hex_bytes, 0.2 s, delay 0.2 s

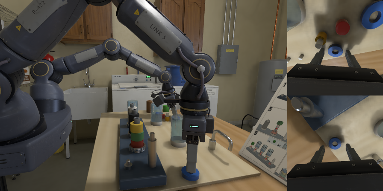R 120 223 348, 0 100 0, 28 0 96, 63. L 176 253 790, 29 96 -5, 19 0 98, 63. Base. Camera 280, 0 17 99, 100 0 0

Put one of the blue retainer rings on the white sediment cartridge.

8008008008008008006D97FB7FF7F9800800800CA5800800800
